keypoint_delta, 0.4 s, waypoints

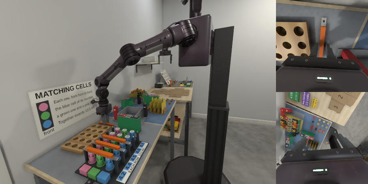R 283 3 1330, 0 100 0, 100 0 4, 110. L -246 383 805, 0 100 0, 42 0 91, 26. Base. Camera 407, -1 22 98, 100 5 0

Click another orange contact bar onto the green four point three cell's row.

R500500500 L500509500499499499499499499 B500500500
